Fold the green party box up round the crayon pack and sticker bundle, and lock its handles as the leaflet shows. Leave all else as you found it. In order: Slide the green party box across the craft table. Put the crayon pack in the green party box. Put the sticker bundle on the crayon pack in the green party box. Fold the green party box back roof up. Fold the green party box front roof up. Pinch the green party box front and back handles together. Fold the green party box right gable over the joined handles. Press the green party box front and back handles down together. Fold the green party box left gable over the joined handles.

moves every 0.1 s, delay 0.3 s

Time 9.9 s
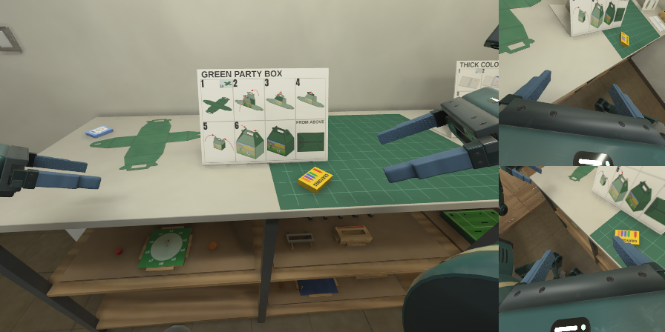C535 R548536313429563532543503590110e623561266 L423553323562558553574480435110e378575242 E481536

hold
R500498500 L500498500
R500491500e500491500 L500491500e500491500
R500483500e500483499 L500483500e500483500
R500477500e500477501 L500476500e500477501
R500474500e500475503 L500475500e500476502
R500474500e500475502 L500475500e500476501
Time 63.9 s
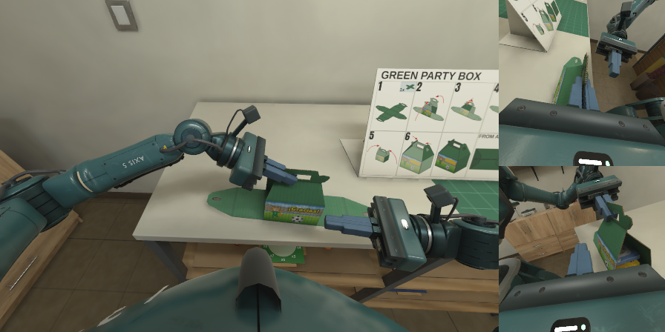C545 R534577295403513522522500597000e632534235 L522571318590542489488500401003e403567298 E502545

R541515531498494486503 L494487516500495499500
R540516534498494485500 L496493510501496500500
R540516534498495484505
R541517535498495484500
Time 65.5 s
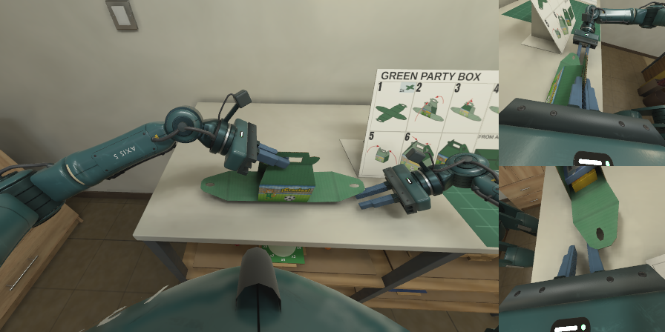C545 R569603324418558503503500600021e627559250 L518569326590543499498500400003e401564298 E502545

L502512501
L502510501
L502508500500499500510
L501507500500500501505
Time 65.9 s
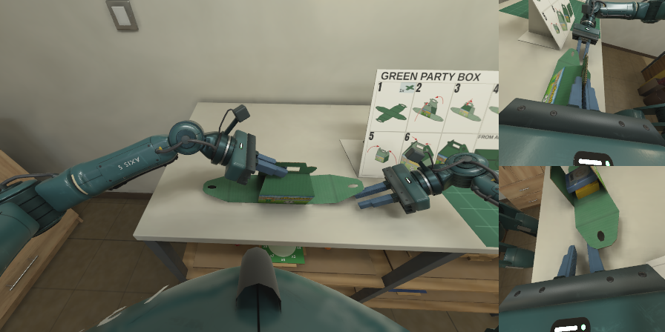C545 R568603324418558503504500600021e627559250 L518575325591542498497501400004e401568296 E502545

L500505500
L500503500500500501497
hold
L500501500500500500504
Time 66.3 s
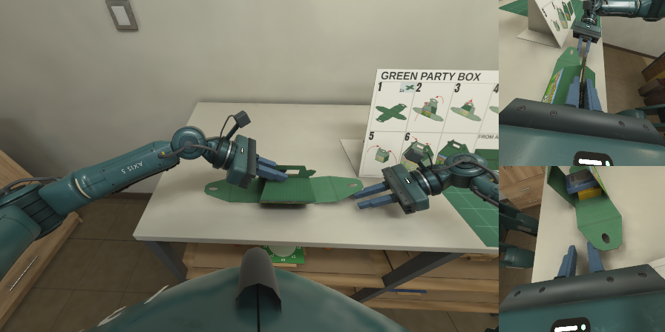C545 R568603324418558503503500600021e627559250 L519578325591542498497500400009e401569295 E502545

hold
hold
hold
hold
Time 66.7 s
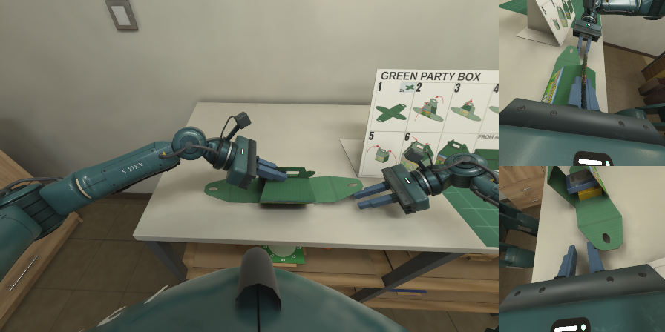C545 R568603324418557503503500600021e627559250 L519578325591542498497500400005e401570295 E502545

hold
R501500503500501500500 L500500503
R501500507500502500500 L500499505
R501500509500502500500 L500498508500499500500
R501500508500502500500 L500498509
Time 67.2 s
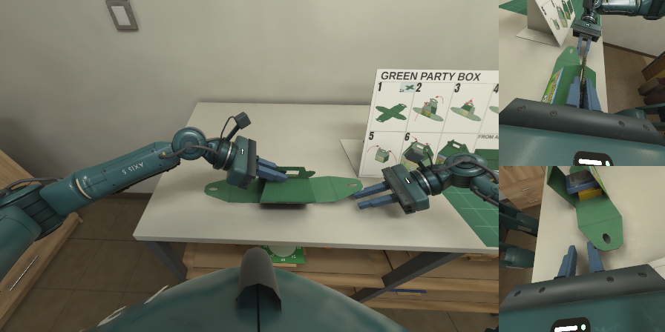C545 R568603324418557503503500600021e627559250 L519578325591542498497500400009e401570295 E502545

R502500508500503500500 L500498510
R502501509 L501499510
R501500508500502500500 L501501511500499500497
R501500508500502500500 L500502511
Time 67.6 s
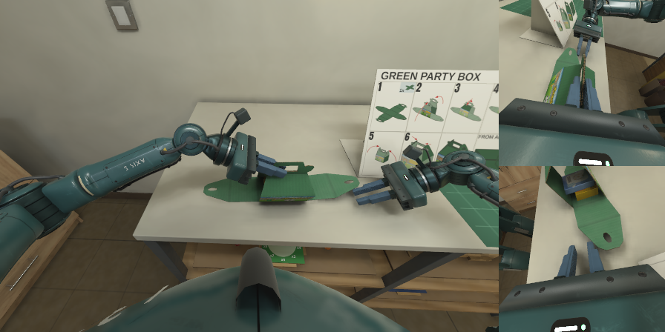C545 R569603328418557505507500600021e626561252 L519577329591542498498500400008e402569296 E502545

R502500508500503500500 L500502510500499501503
R501500509 L500503509
R501500508500502500500 L500504508
R502501508500502500500 L500504507
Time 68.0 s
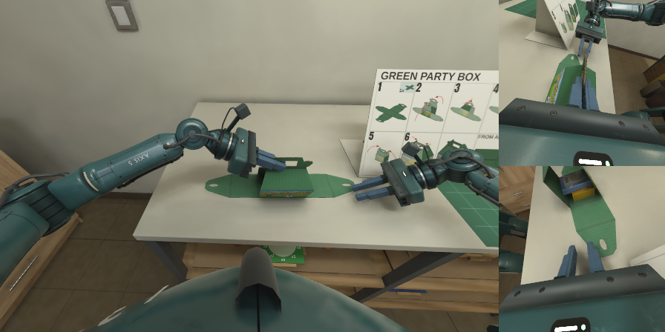C545 R569603331419557508510500600021e625562253 L519577333591542499499500400004e404569297 E502545

R502501505500502500500
R500500502
hold
hold
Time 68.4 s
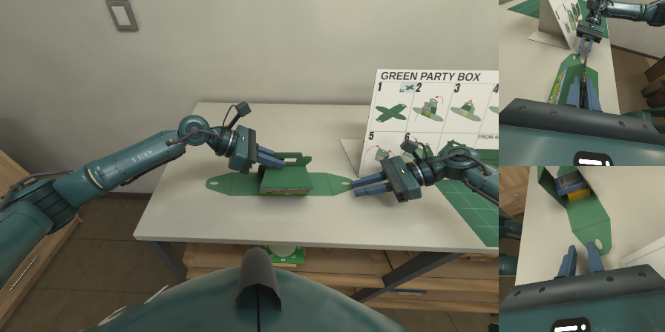C545 R570603335419557510513500599021e624563255 L519578336591542499499500400009e405569298 E502545

R489500504500500496506
R477499507499500493516
R468498510499500491500
R466498510498501489516
R464498511498501489500
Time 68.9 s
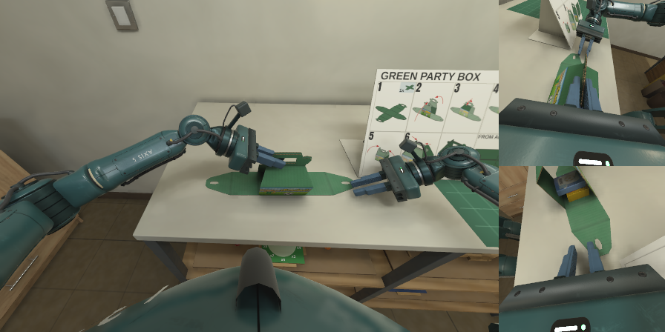C545 R568603335420559511514500599022e624563256 L519578336591542499499500400009e405569298 E502545

R464498511499501489508
R467501510499500490500
R471503509499500491500
R483509506499500494500
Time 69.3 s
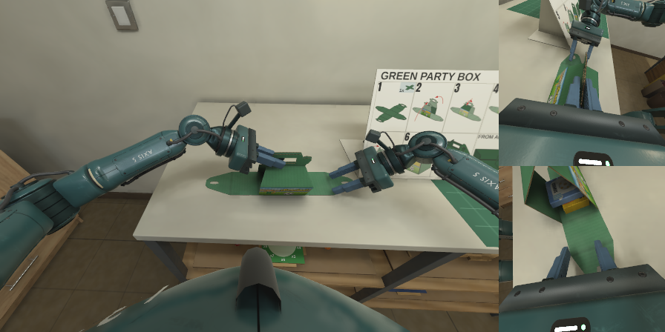C545 R554603339430570510514500599047e620564264 L519578336591542499499500400009e405569298 E502545

R494512502
R500510500
hold
hold
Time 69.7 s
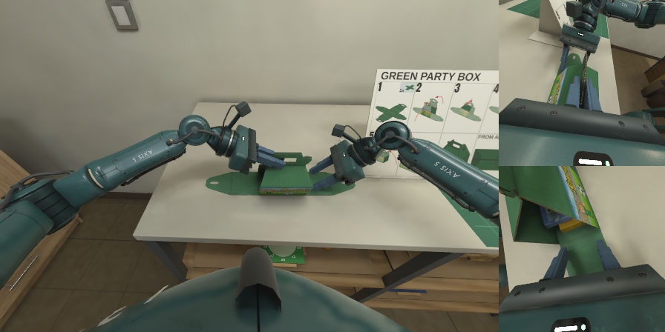C545 R543604343439579509514500599054e614566274 L519578336591542499499500400009e405569298 E502545

L500502501500500500491
hold
hold
hold
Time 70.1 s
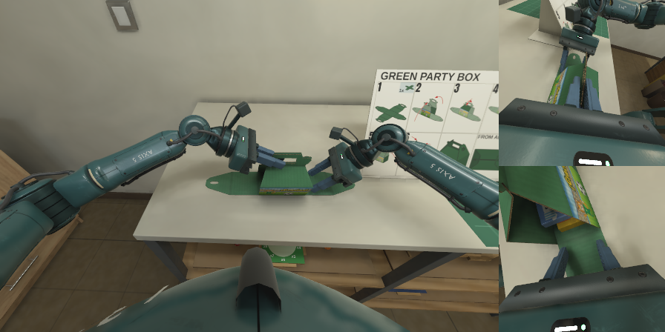C545 R542605343439579509514500599054e614566274 L519578336591542499499500400009e405569298 E502545

L500503501
L500503503
L500503506
L500503510
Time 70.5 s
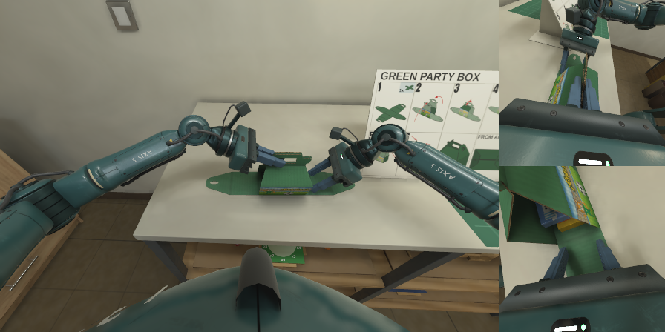C545 R542605343439579509514500599054e614566274 L519578336591542500499501400006e405569298 E502545

L500503514
L500505517
L500508517
L500510517
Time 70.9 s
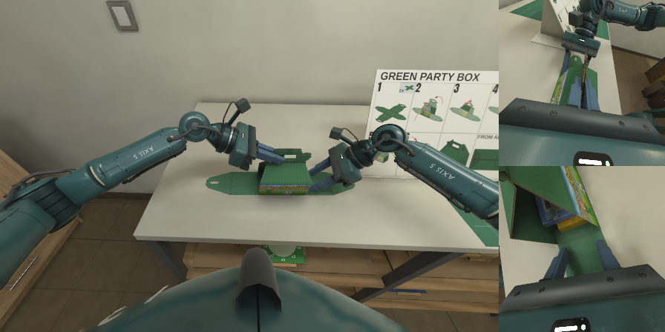C545 R542605343439579509514500599054e614567274 L519576339591541500499501400006e406569299 E502545

L500509515
L500507514
L500506511
L500506508
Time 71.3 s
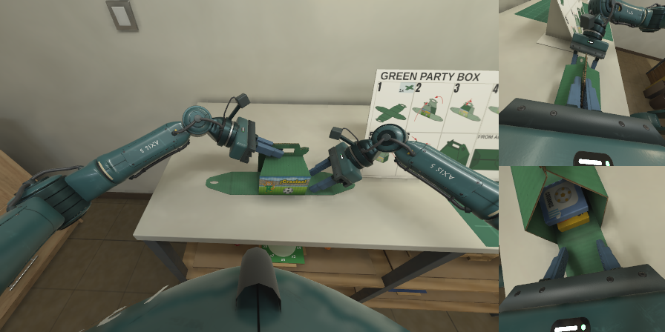C545 R542605343439579509515500599054e614567274 L519577345591541500499501400007e409569300 E502545

L500504505
hold
hold
hold
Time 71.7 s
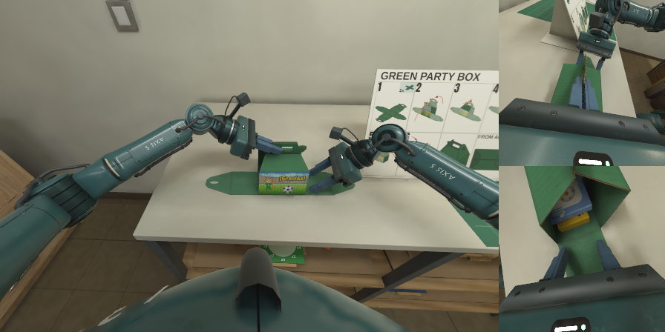C545 R542605343439579509515500599054e614566274 L519579349591541500499501400003e412569301 E502545

L500502504
L500503507
L500502505
L500501499
L500499493
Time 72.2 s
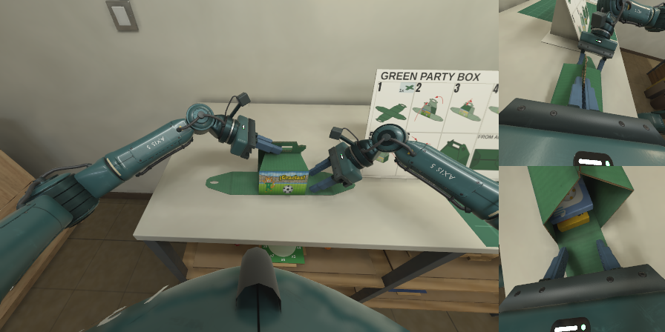C545 R542605343439579509515500599054e614566274 L519579350591541500499500400003e412569302 E502545

L500499488
L500499485
L500500485499500501500
L500500488
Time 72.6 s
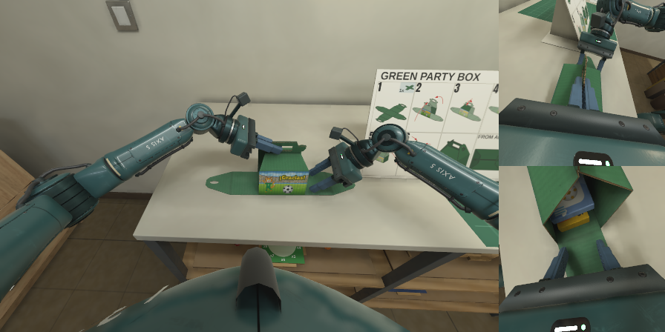C545 R542605343439579509515500599054e614566274 L519579349591541500499501400003e412569302 E502545

L500501491499500501510
L500502495500500501506
hold
L500502501
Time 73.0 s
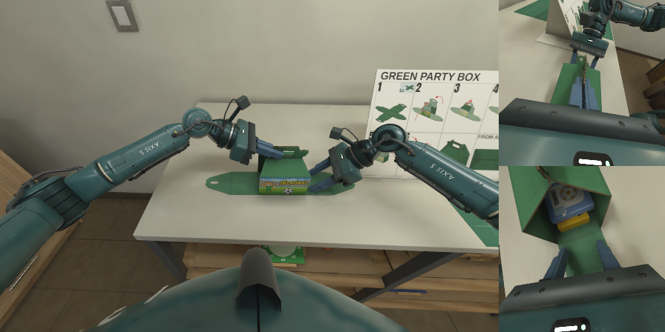C545 R542605343439579509514500599054e614566274 L519578343591541500500500400003e409569300 E502545

L500502501
hold
hold
hold
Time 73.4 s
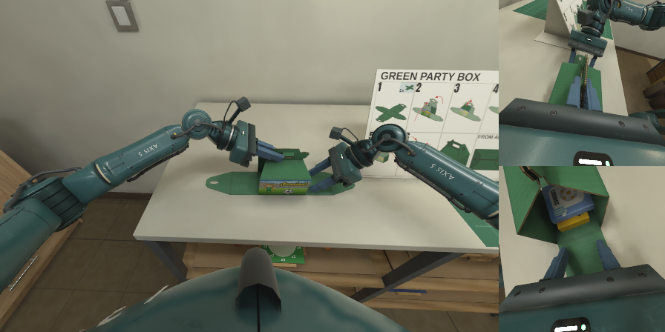C545 R542605343439579509514500599054e614566274 L519578342591542500500501400008e408569300 E502545

L500501502500500500495
R501503500 L500501503
R502493499 L500500503
R505482498500500501490 L500498503
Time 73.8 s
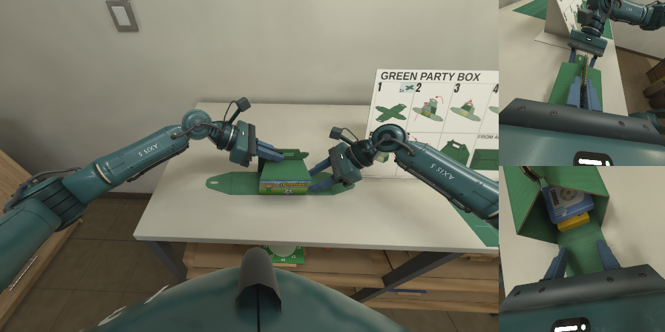C545 R542605343439579509514500599054e614566274 L519578342591542500500501400008e408569300 E502545

R519480492501498505500 L500495502
R534487484501496509483 L500492501
R542493480501494512500 L501486500
R544495479501494512489 L501480498
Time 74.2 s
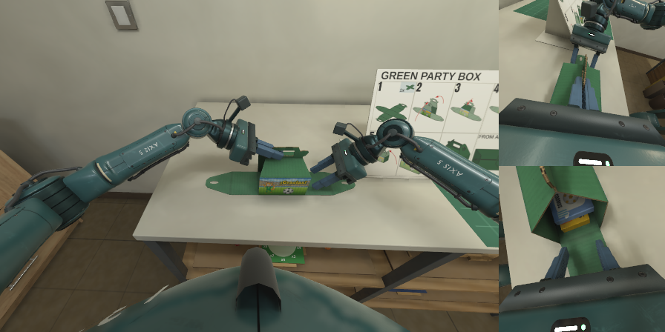C545 R544600342438578509514500599047e615565273 L519578343591542500500500400003e408569300 E502545

R544496480501494512500 L500479494
R544498480501495511494 L499481490
R543507484500496509500 L499485485
R539515489500497506500 L500488483
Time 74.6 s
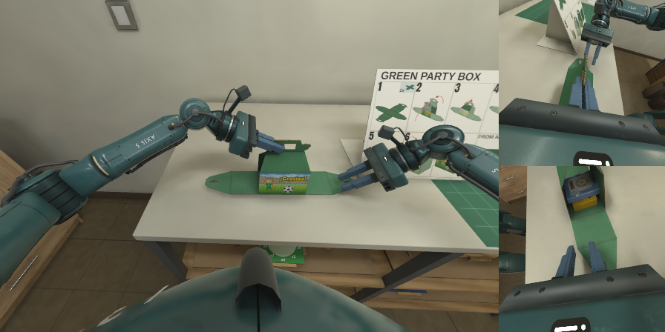C545 R562597334426567505506500600024e623561261 L519571343591542500500500400003e408567301 E502545

R524512495500498503500 L500490481
R506506498 L499491481
R491506500 L499491482
R482509500 L500494484
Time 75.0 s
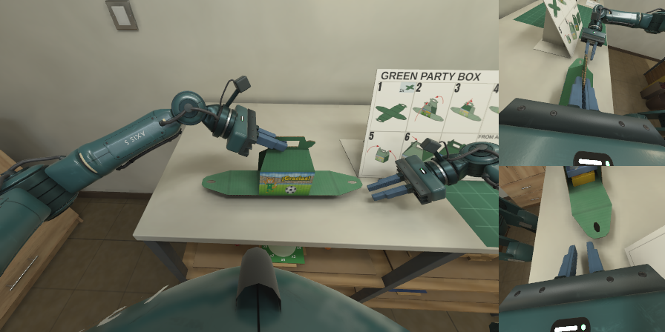C545 R579601328418558501501500600020e626559253 L519565336591542500500500400003e405564301 E502545

R477507501 L500506490
R476502501 L500518496
R484500500e500499502 L500525500e498509495
L500525500
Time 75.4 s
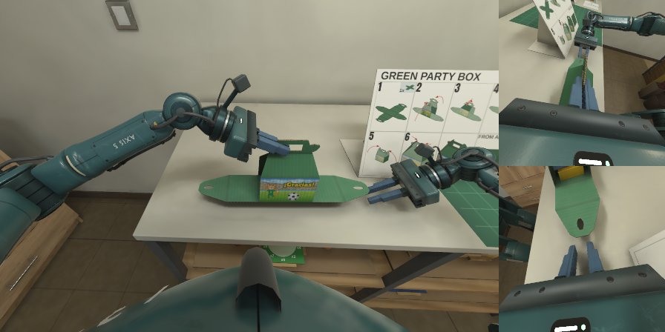C545 R575603328418557500501500600020e625561253 L518563329591542500500501400003e402562300 E502545

R500500500 L500521500
L499515500
L499508500500500501500
hold
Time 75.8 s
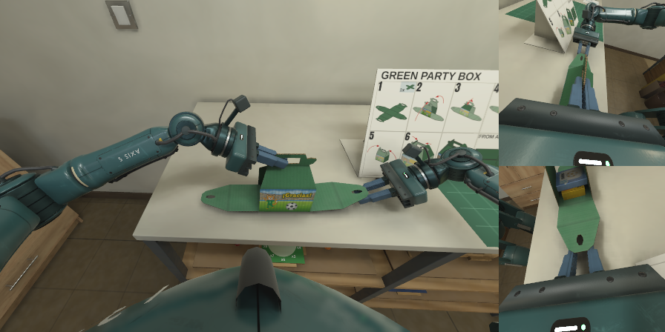C545 R569603328418558501501500600020e625561254 L518572329591542500499500400003e401565298 E502545

hold
hold
R497487500500500501500
R494474501500499502500
